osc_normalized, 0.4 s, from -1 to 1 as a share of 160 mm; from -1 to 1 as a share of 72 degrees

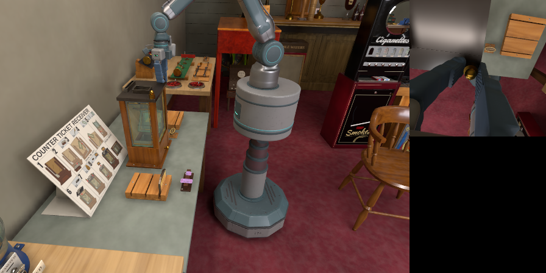R 555 113 362, 0 -1 -100, -30 -96 1, 24. Base. Camera 432 1265 743, -6 -85 -52, -100 6 2

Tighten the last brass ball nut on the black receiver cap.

[-0.030, 0.014, 0.000, 0.000, 0.003, -0.341, 1.00, 0.000, 0.000, 0.000]
